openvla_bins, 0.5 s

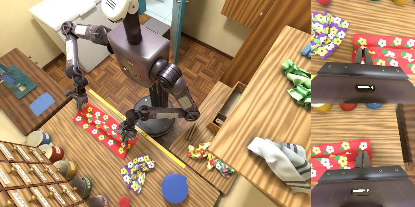R -550 31 1041, -34 79 52, -80 -53 28, 3. L -202 238 935, -33 79 52, -80 -53 28, 7. Base. Camera 1879, -4 -41 -91

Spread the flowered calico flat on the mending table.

139 120 145 126 126 129 9 139 120 145 125 126 129 14 128 128 128
